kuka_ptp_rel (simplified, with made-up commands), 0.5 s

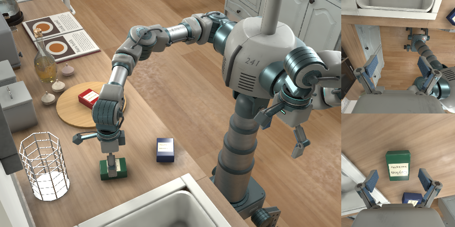R joints 102 -1 -109 52 -70 82 -109, 596 25 52, 0 -1 -100, -36 -93 0, 96. L joints 15 131 12 109 137 -98 22, 301 391 336, 0 0 -100, 0 -100 0, 96. Torso joints 369. Base. Camera 871 777 995, -40 -62 -68, -85 52 3

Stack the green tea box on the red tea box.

R: PTP_REL {A1 -2.90, A2 0.67, A3 -0.96, A4 1.32, A5 -1.76, A6 -3.31, A7 0.23}
L: PTP_REL {A1 0.10, A2 -0.05, A3 -0.05, A4 0.04, A5 -0.02, A6 -0.03, A7 0.00}
